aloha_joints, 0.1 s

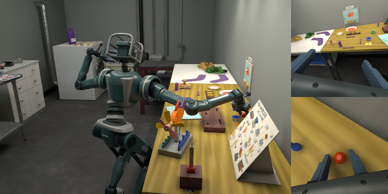R joints -9 75 36 59 -100 73 -30, 385 -757 19, 57 -11 -82, -19 -98 0, 43. L joints -19 70 92 125 -47 83 -28, 253 327 341, 69 -67 -27, -71 -55 -44, 110. Torso joints 245. Base. Camera -1299 -1242 709, 74 59 -32, 62 -79 -3
[-0.332, 1.219, 1.598, 2.189, -0.827, 1.444, -0.488, 1.00, -0.164, 1.302, 0.629, 1.033, -1.741, 1.269, -0.520, 0.39, 0.245, 0.000, 0.000, 0.000]

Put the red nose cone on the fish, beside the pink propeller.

[-0.332, 1.219, 1.598, 2.189, -0.827, 1.444, -0.488, 1.00, -0.164, 1.302, 0.629, 1.033, -1.741, 1.269, -0.520, 0.03, 0.245, 0.000, 0.000, 0.000]
